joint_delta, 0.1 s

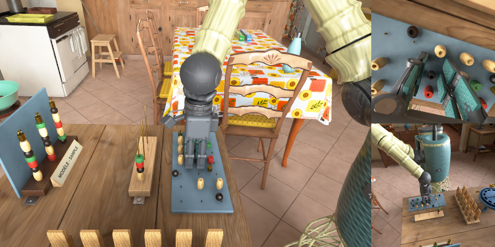R joints 152 33 25 133 -59 -48 62, 532 -197 21, 0 0 -100, -6 -100 0, 29. Torso joints 466. Camera 613 266 427, -10 -84 -54, -100 9 4

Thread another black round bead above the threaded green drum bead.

R500500500501500501501483
